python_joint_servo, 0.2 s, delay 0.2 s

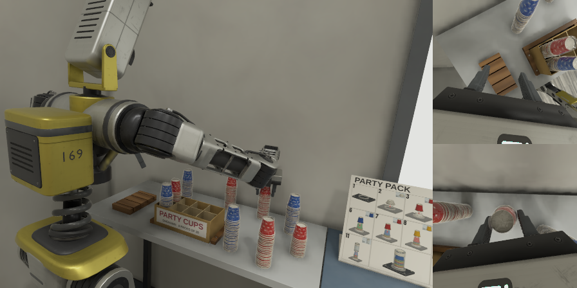R joints 64 30 -60 52 -115 64 -5, 652 -262 120, 37 14 -92, 36 -93 0, 53. L joints 78 71 -88 125 -107 62 22, 417 227 198, 34 -23 -91, -57 -82 0, 63. Torso joints 468. Base. Camera -374 -617 555, 84 50 -22, 52 -85 7
right.servo_j([1.110, 0.524, -1.052, 0.906, -2.014, 1.119, -0.091])
right.gripper.move(0.053)
left.servo_j([1.363, 1.239, -1.536, 2.181, -1.875, 1.081, 0.386])
left.gripper.move(0.063)
torso.move(0.468)
base.move(0.000, 0.000, 0.000)

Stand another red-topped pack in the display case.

right.servo_j([1.096, 0.512, -1.054, 0.880, -2.012, 1.093, -0.106])
